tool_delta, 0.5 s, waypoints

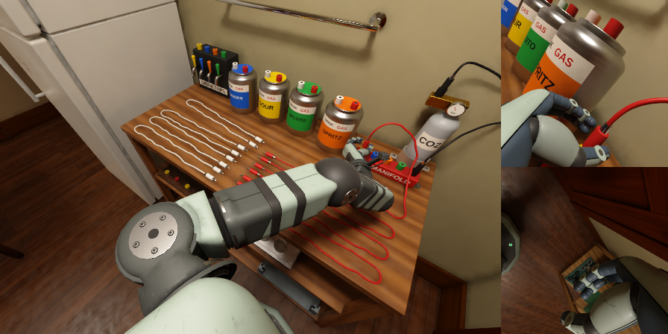R 309 329 -380, -81 53 24, 26 70 -66, 26, tips 13 20 104, 20 58 105, 5 59 105, -8 34 56. L 392 499 524, 78 10 62, 63 -7 -77, 25, tips 14 -18 104, 18 -55 105, 6 -55 105, -8 -35 49. Base. Head 52 50. Camera 582, 0 77 64, 100 0 0

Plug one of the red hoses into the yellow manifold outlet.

R500499501499500501501t500500500i500500500m500500500r500500500 L506506500499503507499t499497500i501497500m499497500r500501506 B500500500
